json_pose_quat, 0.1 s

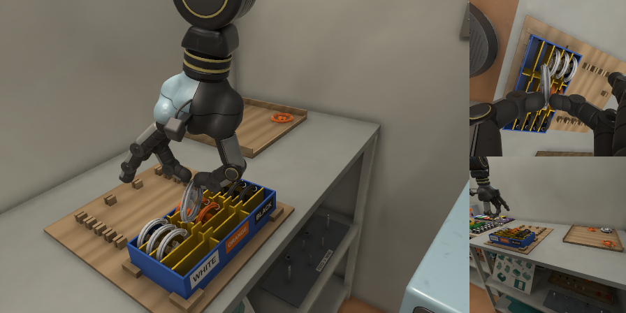R 497 211 1053, 21 10 -97, 88 41 23, 4, tips 0 -16 158, 30 95 176, 0 12 160, -30 103 173. Base. Camera 136 476 1339, 62 -62 -49, -73 -68 -5
{"arm": {"position": [0.497, 0.211, 1.053], "rotation": [0.062, 0.532, 0.839, 0.100], "gripper": 0.004, "thumb": [0.000, -0.016, 0.158], "index": [0.030, 0.095, 0.176], "middle": [0.000, 0.012, 0.160], "ring": [-0.030, 0.103, 0.173]}, "base": [0.000, 0.000, 0.000]}

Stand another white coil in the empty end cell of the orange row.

{"arm": {"position": [0.492, 0.231, 1.045], "rotation": [0.069, 0.607, 0.786, 0.094], "gripper": 0.000, "thumb": [0.000, -0.008, 0.154], "middle": [0.000, 0.000, 0.154], "ring": [-0.030, 0.104, 0.173]}}
